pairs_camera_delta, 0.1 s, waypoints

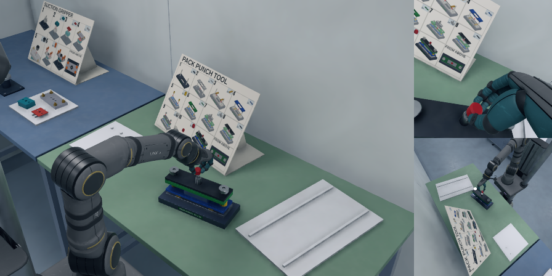R -25 94 1401, -16 63 76, 84 -31 44, 14, tips 13 24 104, 20 52 105, 6 49 106. Base. Camera 1013, -1 -83 -56

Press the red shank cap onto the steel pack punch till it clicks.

position x=+11 y=+12 z=-4 rotation rx=-0.1 ry=+0.9 rz=+0.5 grip=-13 thumb thumb_x=+1 thumb_y=+15 thumb_z=-5 index index_x=-1 index_y=-6 index_z=-2 middle middle_x=-1 middle_y=-9 middle_z=-4 | base forward=+0 left=+0 turn_left=+0.0
